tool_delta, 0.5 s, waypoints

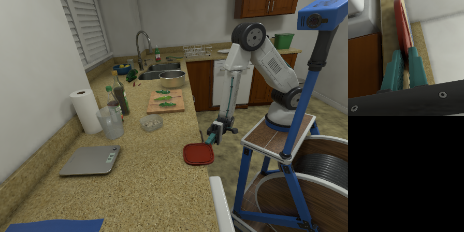R 119 519 616, -58 0 -81, 0 -100 0, 9. Camera 1435, -4 50 87, 100 8 0

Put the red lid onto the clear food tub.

R492525500500499500491
